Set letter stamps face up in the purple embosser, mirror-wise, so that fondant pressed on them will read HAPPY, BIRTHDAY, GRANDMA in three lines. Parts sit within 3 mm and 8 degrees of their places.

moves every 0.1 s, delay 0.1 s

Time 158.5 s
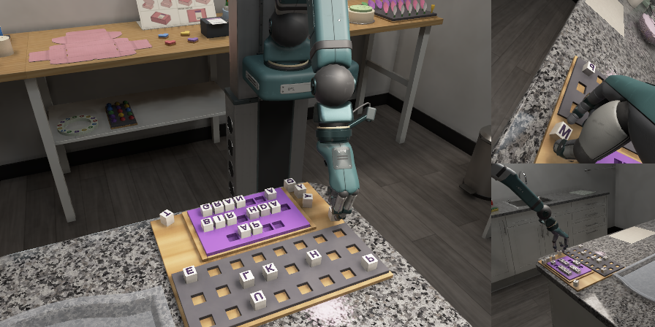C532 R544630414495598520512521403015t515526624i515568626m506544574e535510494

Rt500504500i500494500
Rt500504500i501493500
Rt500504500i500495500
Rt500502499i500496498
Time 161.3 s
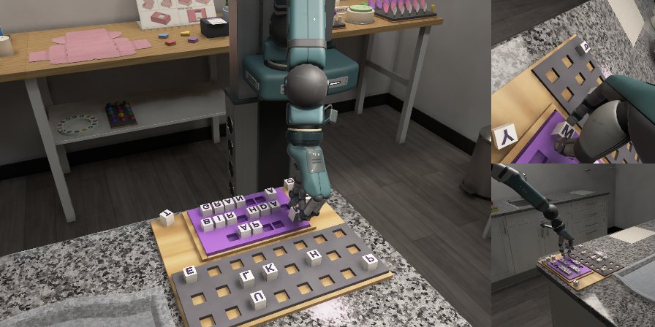C532 R525628409471594517536527411011t515528624i515563625m507544569e529512491

Rt500497500
Rm500500502
Rm500500502
hold
Rm499500502
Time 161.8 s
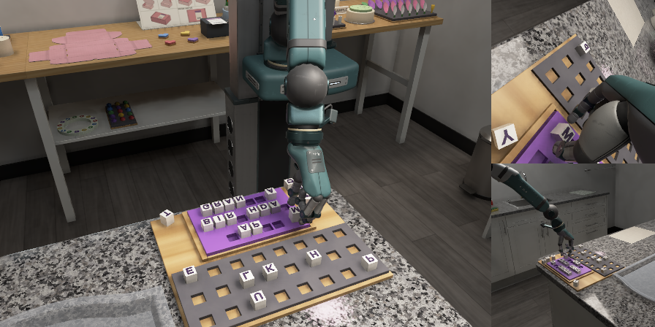C532 R525628409471594517536527411018t515524624i515570625m507544573e529512491

hold
hold
R500499500
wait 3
R500491500t500502500i500497500
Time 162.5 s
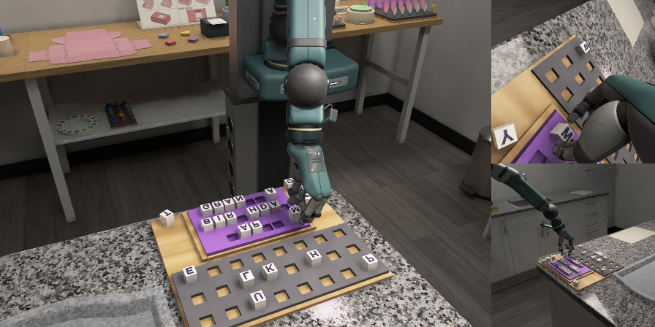C532 R525627409471594517536527411018t515524624i516570626m506544574e529512491

R500482501499501500500t500504499i500496499m500500498
R499483502495503499500t500502500i500498500m501500500
R498492502491506498500t500503499i500497499m500500499
R497499502489507497500t500500501i500499500m500500501
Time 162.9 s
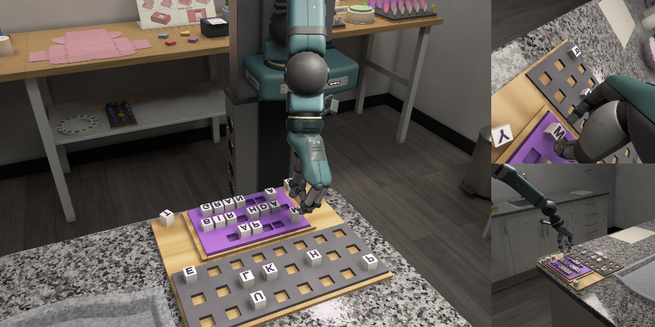C532 R525622410472595514534523409014t515526624i516567625m506544573e529509495

R497502502489507497500t500502500i500497499m500500499
R498508502493504498500i500498500m500500498
R499513500t500499500i499502500m500500502
R499514499i499503501m500500502
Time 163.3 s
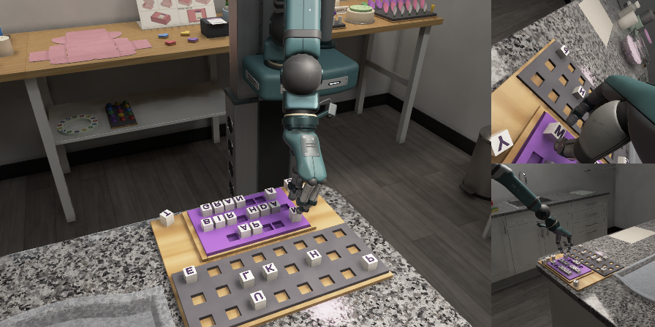C532 R524624410476597504527511404011t515528624i516565625m506544571e528507497

R500511500t500503501i500498501
R500505501m500500501
Rt500505500i500494500
Rt500506500i500494500
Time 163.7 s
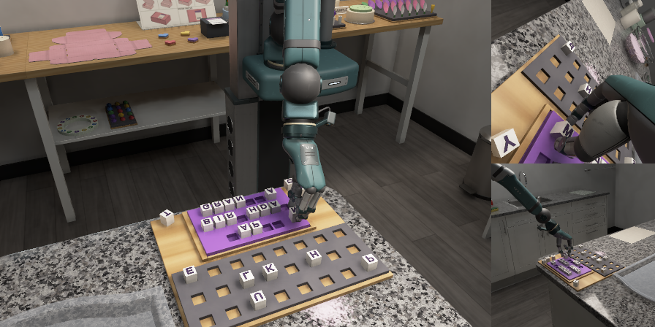C532 R524628410476597504527511404009t515530625i516564626m506544574e528509495

Rt500506500i501493500
Rt500503499i500496499m500500499
R500499500t500504498i500495498m500500497
R500491500
